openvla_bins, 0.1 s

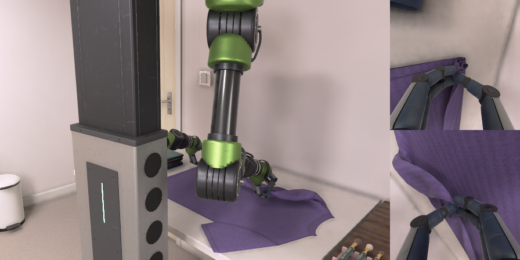R 280 237 1262, 38 71 59, -80 58 -18, 0, tips 0 -5 141, 12 5 143, -12 6 144. L 35 157 1632, 38 72 58, 65 -66 38, 0, tips 0 6 142, 12 -7 144, -12 -6 144. Base. Camera 590, 1 -97 -25

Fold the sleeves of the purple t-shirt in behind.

128 132 129 128 128 128 0 128 128 128 128 128 128 128 127 128 128 130 128 128 128 128 0 128 128 128 128 128 128 128 128 128 128 128 128
